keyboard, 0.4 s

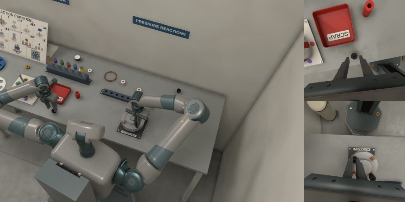R 7 1500 853, 0 100 0, -91 0 42, 12. L -533 1568 983, 0 100 0, 92 0 -39, 40. Base. Camera 1623, 5 83 56, 100 -6 0

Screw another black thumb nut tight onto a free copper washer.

R> e40 x1
